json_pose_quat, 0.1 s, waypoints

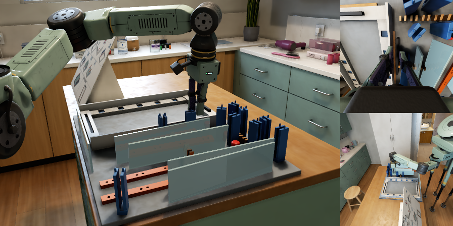R 735 -60 99, 6 16 -99, -34 -92 -17, 15. Base. Camera 149 -623 405, 60 71 -37, 75 -66 -3
{"arm": {"position": [0.735, -0.060, 0.099], "rotation": [0.083, -0.981, 0.175, -0.015], "gripper": 0.015}, "base": [0.000, 0.000, 0.000]}

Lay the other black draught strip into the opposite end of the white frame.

{"arm": {"position": [0.735, -0.061, 0.077]}, "base": [-0.001, 0.000, 0.000]}
